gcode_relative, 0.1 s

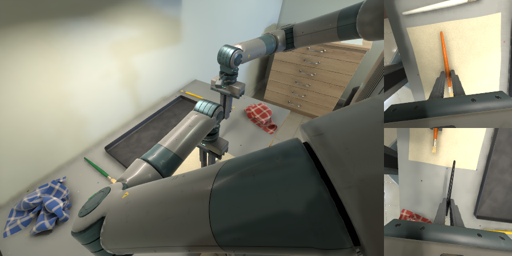R 493 -152 862, 0 0 -100, 100 -2 0, 11. L 424 86 796, 0 0 -100, 100 -2 0, 19. Base. Camera 194 431 1378, 48 -56 -67, -79 -61 -5

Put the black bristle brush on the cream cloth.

T1 G91 G1 X0.0 Y0.0 Z0.0 A0.0 B0.0 C0.0 S8.3
